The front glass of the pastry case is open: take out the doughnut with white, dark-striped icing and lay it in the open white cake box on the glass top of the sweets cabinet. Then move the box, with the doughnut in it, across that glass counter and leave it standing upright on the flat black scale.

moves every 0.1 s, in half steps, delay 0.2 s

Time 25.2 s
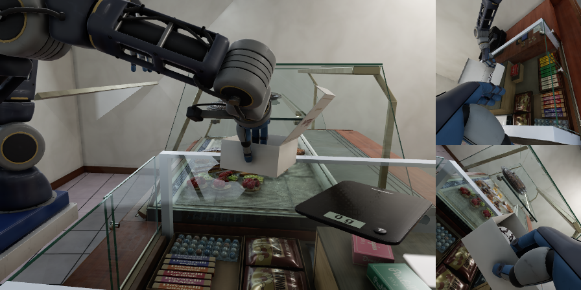C512 R518534403508596525526474593000t514533604i519545605m504543605r490541603e432478376 L441494502500600500445500584081t512518599i518403600m503403601r489402598e383450459

R579504439504536499500
R576504440503534497500
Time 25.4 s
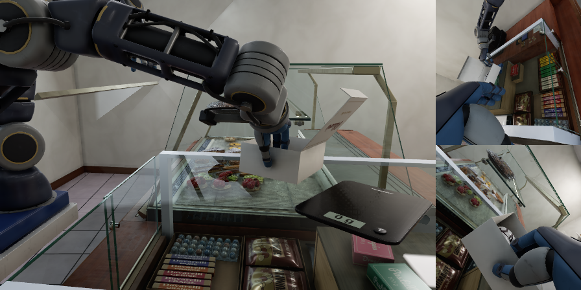C512 R527535396511596526538472588000t514533604i519545605m504543605r490541603e435482373 L441494502500600500445500584081t512518599i518403600m503403601r489402598e383450459

R571504443503532497500
R564506450503530497500
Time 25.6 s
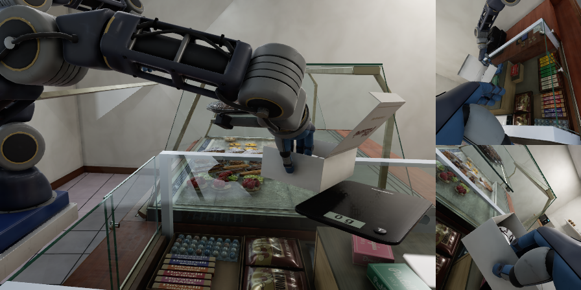C512 R536536389515596525550471582000t514533604i519545605m504543605r490541603e439487371 L441494502500600500445500584081t512518599i518403600m503403601r489402598e383450459

R548506462503524497500
R531502475502516499500
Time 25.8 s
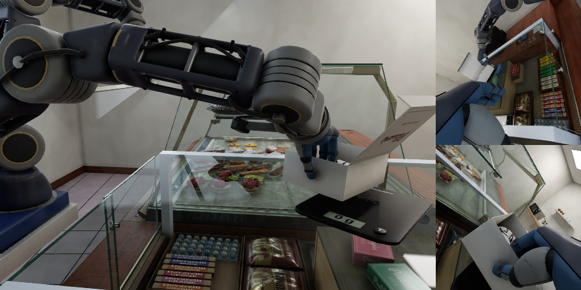C512 R544536383518595524559470575000t514533604i519545605m504543605r490541603e442494368 L441494502500600500445500584081t512518599i518403600m503403601r489402598e383450459

R514498485
R503498495
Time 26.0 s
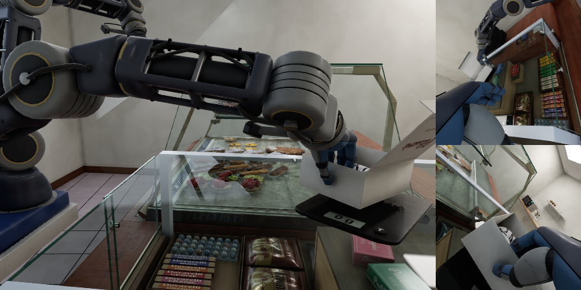C512 R549537380521595523564469570000t514533604i519545605m504543605r490541603e445499367 L441494502500600500445500584081t512518599i518403600m503403601r489402598e383450459

hold
hold
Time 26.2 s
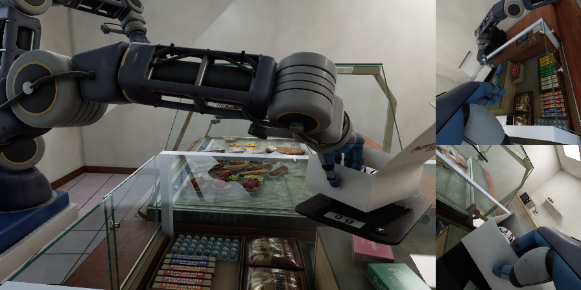C512 R550537378521595523565469569000t514533604i519545605m504543605r490541603e446502366 L441494502500600500445500584081t512518599i518403600m503403601r489402598e383450459

hold
hold
hold
